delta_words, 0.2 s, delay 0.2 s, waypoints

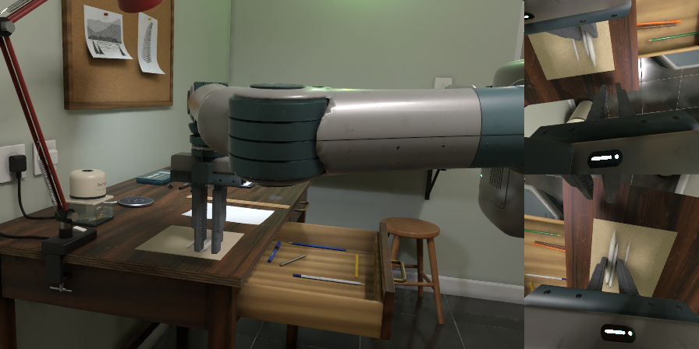R -95 306 942, 0 100 0, -98 0 22, 25. L -87 281 812, 1 100 0, 97 -1 -22, 21. Base. Camera 1072, 1 18 98, 100 -5 0

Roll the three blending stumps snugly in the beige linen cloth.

R right 31 up 18 away 35 tipleft 1 close 4 L right 8 down 6 away 36 ccw 1 tipleft 1 B500500500
